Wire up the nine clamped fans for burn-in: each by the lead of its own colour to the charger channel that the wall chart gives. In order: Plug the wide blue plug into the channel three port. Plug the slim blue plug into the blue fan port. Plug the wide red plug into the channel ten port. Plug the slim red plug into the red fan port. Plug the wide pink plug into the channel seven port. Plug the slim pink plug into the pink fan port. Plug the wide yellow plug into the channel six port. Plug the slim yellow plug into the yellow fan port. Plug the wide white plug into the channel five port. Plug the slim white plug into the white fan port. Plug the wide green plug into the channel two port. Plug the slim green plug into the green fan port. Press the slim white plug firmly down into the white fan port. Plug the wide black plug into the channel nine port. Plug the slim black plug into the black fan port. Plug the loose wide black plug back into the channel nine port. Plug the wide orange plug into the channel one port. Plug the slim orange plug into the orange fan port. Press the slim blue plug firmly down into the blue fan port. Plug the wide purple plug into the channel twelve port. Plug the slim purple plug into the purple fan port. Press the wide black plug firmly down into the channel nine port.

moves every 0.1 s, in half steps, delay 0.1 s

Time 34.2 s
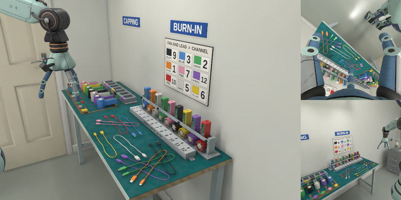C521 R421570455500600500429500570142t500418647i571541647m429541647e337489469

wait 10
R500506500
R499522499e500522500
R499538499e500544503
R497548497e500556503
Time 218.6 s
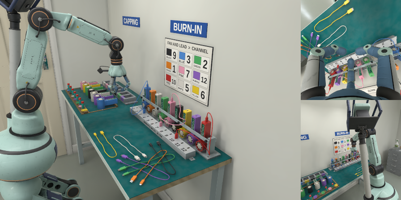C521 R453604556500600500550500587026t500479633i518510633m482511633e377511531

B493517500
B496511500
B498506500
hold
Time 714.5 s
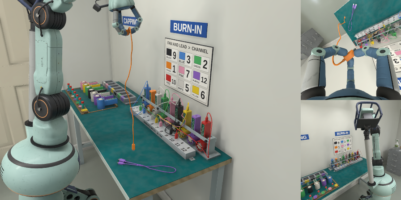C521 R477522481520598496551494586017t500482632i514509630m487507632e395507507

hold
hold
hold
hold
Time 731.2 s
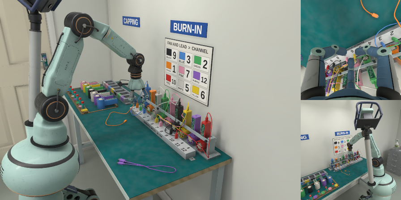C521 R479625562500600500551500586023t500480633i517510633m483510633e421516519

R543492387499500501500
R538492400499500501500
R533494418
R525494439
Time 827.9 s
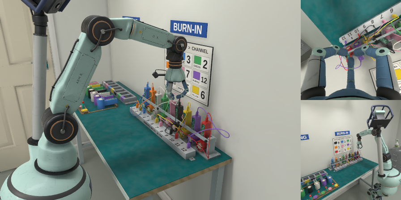C521 R528599514500600498551502586019t500482632i515508632m485508632e454519474

R603542547499500496500
R596546542499500496500
R571556530
R543564515
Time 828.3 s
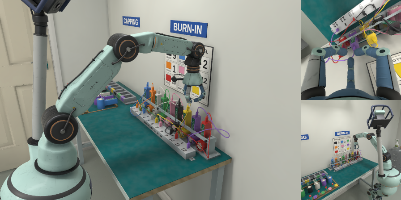C521 R550608523501600496552503586019t500482633i515509632m485508632e473537484

R517556504500500497500
R506544497t500505500i496498500m504498500
R501524499
Rt500505500i496497500m504498500
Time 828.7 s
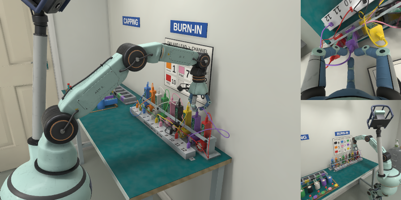C521 R556620525502600496552503586018t500483633i515509632m486508632e479545487

Rt500505500i496497500m504498500
Rt500505500i496497500m504498500
Rt500505500i496498500m504497500
Rt500505500i496498500m504497500
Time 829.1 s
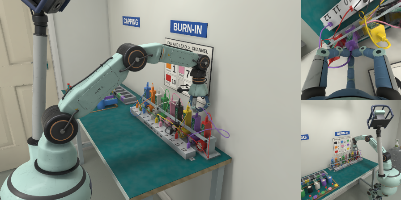C521 R556621525503600496552502586005t500490633i509505633m491506633e479545487

Rt500500499i496498500m500499500
R500502500t500504497i496498497m505497497
Rt500505496i494497495m506496495
Ri495497496
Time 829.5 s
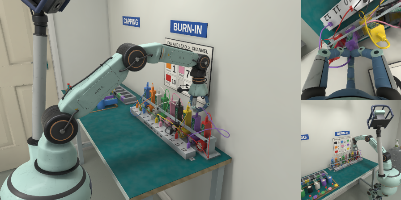C521 R556621525503600496552502586002t500492633i507504633m492505633e479545487

Rt500505497
R500502500
R497504503
R497506506
R497508508
R498510507
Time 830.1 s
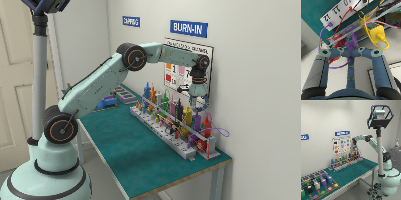C521 R556621526503600496552502586001t500492633i507504633m492505633e479545487

R497514506m506496497
R497516503
hold
R500516503
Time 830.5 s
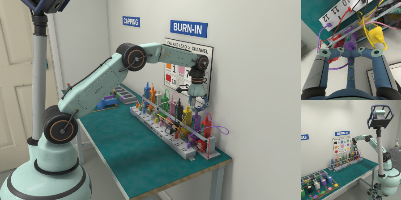C521 R555621526503600496552502586001t500492632i507504632m492505632e479545488

Rt500505497i494497496m507496496
hold
Rt500507497i493496495m508495495
Ri492495495m509494495
Rt500508496i491495494m509494494
R500508500
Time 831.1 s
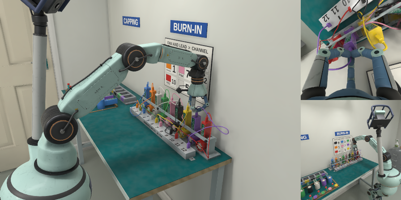C521 R555622526503600496552502586001t500492632i507504632m492505632e479545488

R500504500i490494493m510493493
Rt500503497i495497495m505496495
Rt500494500i504502499m496501499
Rt500487501i511506500m490505500
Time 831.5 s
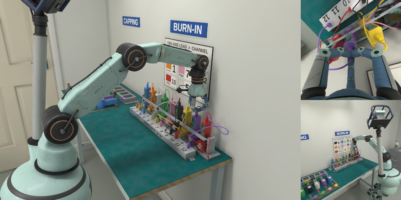C521 R555621526503600496552502586001t500492632i507504632m492505632e479545488

Rt500486502i512507501m489506501
Rt500490501m492505502
Rt500497500i503503501m497502501
Ri501501501
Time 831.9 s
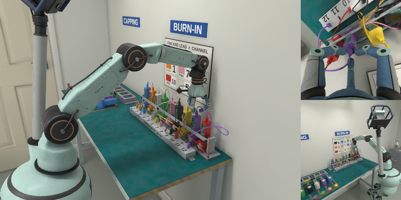C521 R555622526503600496552502586025t500478633i517510632m482510632e479545488

R500498500t500501500i501501501
R500488500
R499482501
R500486503
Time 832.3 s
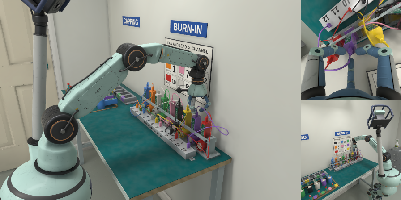C521 R555621526503600496552502586027t500478633i518511633m482511633e479545488

hold
Ri499500500
hold
R499498499t500497500i502501500m497501500
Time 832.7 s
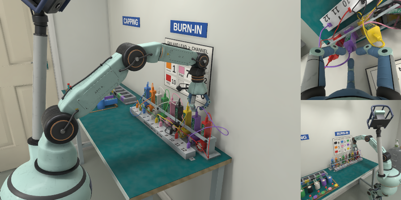C521 R555619527503600496552502586027t500479633i518511633m482511633e478545488

R499484499
R496468498m498501500
R482450495
R462436489
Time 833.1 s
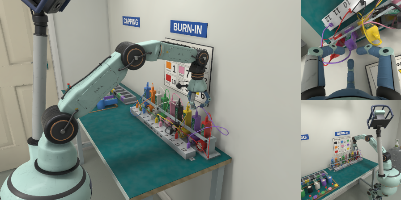C521 R554615526503600496552502586032t500476633i520512633m479511633e478543487

R433442475
R408454459501500501500
R393470452503500503500
R388482449503500503500
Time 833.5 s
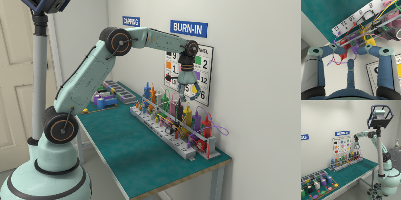C521 R538603520503600497552501586032t500476633i521512633m479512633e465529481

R390490451503500503500
R390492454501500504500
R397494459501500504500
R405496465501500504500
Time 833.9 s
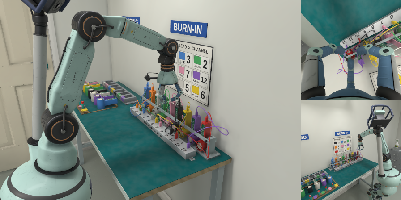C521 R514601510502600499552500586032t500476633i521512633m479512633e444514469

R426498473
R444500481
R471500489500500503500
hold
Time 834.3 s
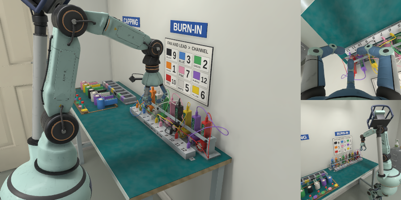C521 R499601505501600500552500586032t500476633i521512633m479512633e430509461

hold
hold
R509514513500488500500t500502500i499499500m501500500
R520526528500474500500t500505498i495497497m505497497
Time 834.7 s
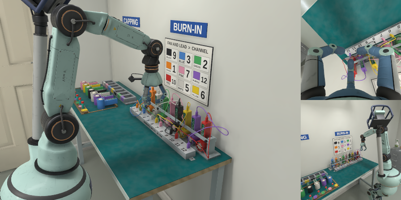C521 R499601505500600500551500586032t500476633i521512633m479512633e430509461

R529536541500460500500t500503500i497498500m503499500
R532542547500448500500t500505498i494496497m506497497
R533544548500438500500t500499501i501500501m499501501
R535544547500432500500t500503498i495497497m505497497
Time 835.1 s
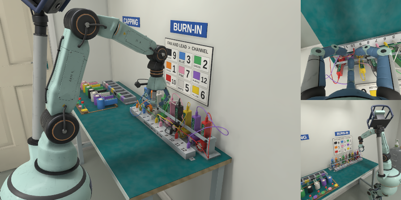C521 R506609513500600499520501598021t500481632i516509631m484509631e439512467

R533544545503430500500t500499501i502502502m498501502
R531542542503430500500t500499501
R531544542501428499500i503502502
R532548541501430499500
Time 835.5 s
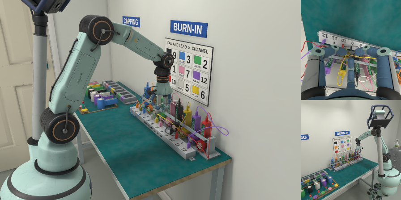C521 R513619523499600500467500594024t500480632i517510633m483510632e449518475

R532554538501430499500
R532560538501430499500
R532562535501440499500
R530564530500452500500
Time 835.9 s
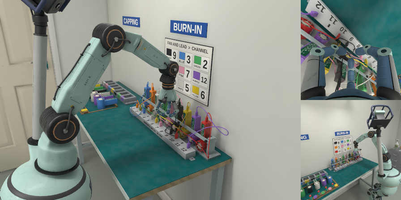C521 R520631532500600500425500566025t500480633i517510633m482510633e459525484

R525556521500472500500
R518542516501490499500
R510524507
hold
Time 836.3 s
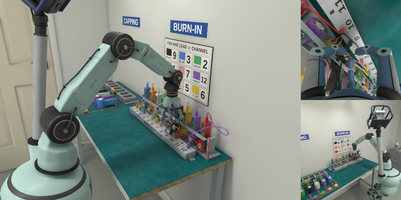C521 R525641536499600500414500551025t500480633i517510633m482510633e466534490

hold
hold
hold
R503520503
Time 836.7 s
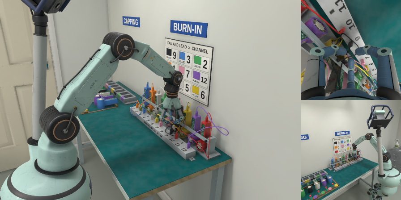C521 R525642536500600500414500551025t500480633i517510633m482510633e467534490

R507540505
R506544503
R503534500
R500524500
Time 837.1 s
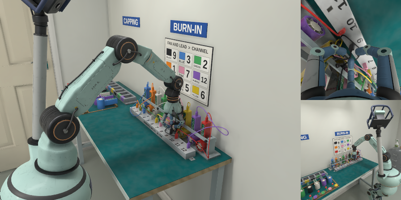C521 R526649537500600500414500552025t500480633i517510633m482510633e469538492

R500514500
hold
hold
Rt500506500i496497500m504497500
R500502500
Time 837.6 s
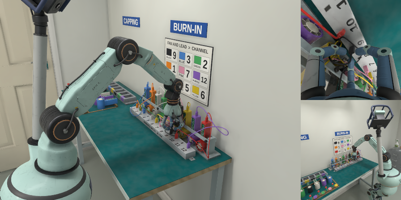C521 R526652537500600500414500552025t500480633i517510633m482510633e470539493

Rt500505500i495497500m504497500
Rt500504500i495497500m505498500
Rt500504500i495498500m505498500
Rt500504500i500500499m505498500
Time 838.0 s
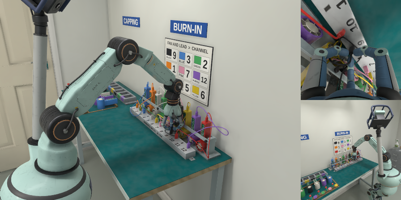C521 R526652537500600500414500552013t500486633i513507633m487507633e470539493

Rt500505500m505497500
Rt500505500m504497500
Rt500501499i499499500m501499499
Rt500505496i492495496m507495494
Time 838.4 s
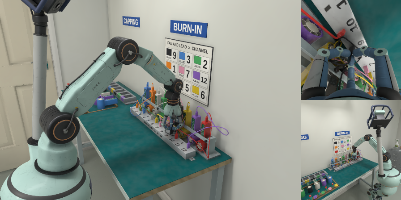C521 R526652537500600500414500552006t500491633i512507632m492506634e470539493

Rt500510493i486492491m513491489
Rt500511492i487493490m514491488
Rt500508494i491495493m511492491
hold
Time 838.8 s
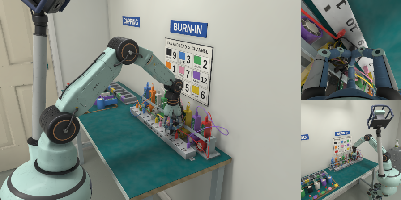C521 R526652537500600500414500552001t500492632i508504631m493505632e470539493

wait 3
R497504500
R496508498
R494510497t500509494i490495493m512492490
R493514495t500510493i489494492m513491489
R494516497t500511492i487493490m515490487
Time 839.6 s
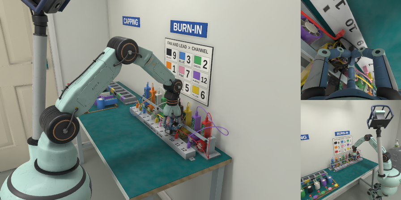C521 R525652536500600500414500552001t500492632i508504630m493505632e470539493

R496518498
hold
hold
hold
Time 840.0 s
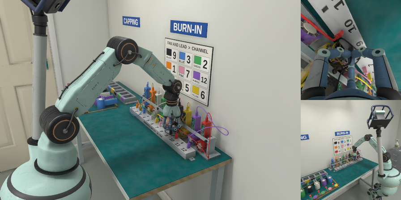C521 R525653536500600500414500552001t500492631i508504630m493505632e470539493

R499518499
R499522499
hold
R499520499
R500512500
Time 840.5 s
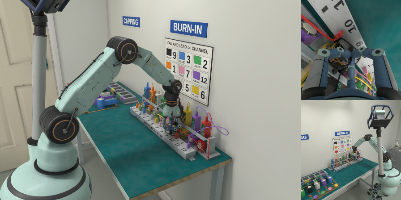C521 R525653536501600501414500552001t500492631i508504630m493505631e470539493

R500504500
R500502500t500506496i492496494m509493492
Rt500495500i502501500m498500498
Rt500488501i509506502m490504500
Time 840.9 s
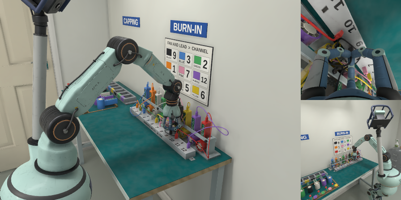C521 R525653536500600500414500552001t500492632i508504630m493505632e470539493

Rt500488501i511507502m488505501
Rt500489502i509506502m490505502
Rt500496501i504502501m496502501
Rt500500501
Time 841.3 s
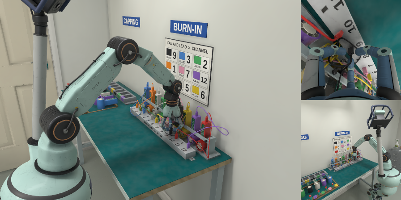C521 R525653536500600500414500552024t500479632i517510632m483510632e470539493

R500498500t500502500
R500484500
R501468501
R501450501
R500442500
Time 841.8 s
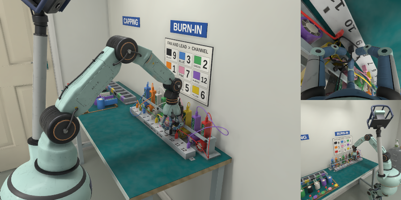C521 R525650536500600500414500552026t500480633i518510632m482510632e469538492

R499462499
hold
hold
hold
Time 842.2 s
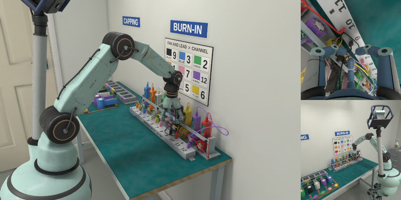C521 R525642536500600500414500552025t500480633i518510632m482510632e466534490

R492490497t500493500i505503500m495503500
R482480489t500490500i508505500m492505500
R467468479i507504500
R453462470
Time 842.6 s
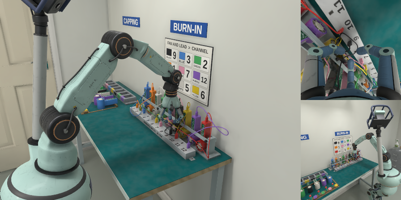C521 R523640535500600500414500552035t500474633i522513632m478512632e465532489

R437452458
R429450449
R426452443
R425454442
